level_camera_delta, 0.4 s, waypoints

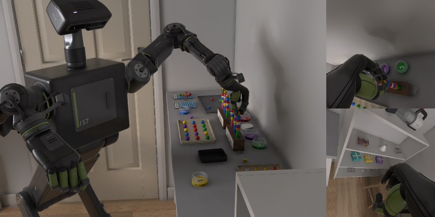R -218 421 674, 1 100 0, 82 0 -57, 13, tips 17 27 106, 18 67 107, 7 44 74, -10 40 66, -21 39 60. L 278 498 1336, -1 100 1, -83 0 -55, 7, tips 15 -34 124, 24 -56 126, 6 -56 125, -10 -40 66, -21 -40 59. Base. Camera 660, -1 34 94, 100 4 0

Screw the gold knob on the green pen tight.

R499500500500500500501t500499500i500500500m500500500r500501500l500500500 L498499501499581500493t501483494i499506497m500509496r500500495l501500497 B500500500
